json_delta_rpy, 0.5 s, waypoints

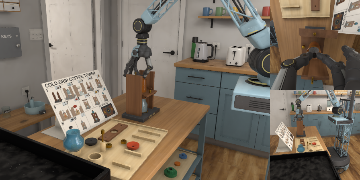R 699 2 1054, -1 0 -100, 100 -6 -1, 8, tips 0 -18 175, 30 95 177, 0 13 178, -30 95 176. Camera 105 1268 1358, 43 -86 -28, -89 -45 1

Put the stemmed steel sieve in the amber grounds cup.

{"arm": {"position": {"x": -0.4, "y": -0.8, "z": -12.7}, "grip": 0.00, "thumb": {"thumb_x": 0.0, "thumb_y": 9.8, "thumb_z": -4.3}, "index": {"index_x": 0.0, "index_y": 0.7, "index_z": -0.4}, "middle": {"middle_x": 0.0, "middle_y": -17.9, "middle_z": -8.0}, "ring": {"ring_x": 0.0, "ring_y": -0.4, "ring_z": 0.2}}}
